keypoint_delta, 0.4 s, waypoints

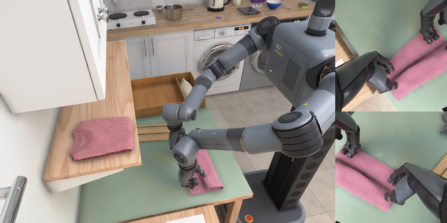R 54 824 716, 70 71 9, -70 70 -13, 31, tips 17 23 123, 26 70 125, 6 70 124, -13 40 67. L 88 825 558, 69 70 16, 69 -71 13, 30, tips 16 -23 124, 26 -70 125, 6 -70 124, -13 -40 67. Base. Camera 1699, -3 64 77, 100 5 0

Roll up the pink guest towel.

R540457508446561489418536484t500498500i500502500m500502500r500501500 L541457508447560489418536483t500502500i500498500m500497500r500500500
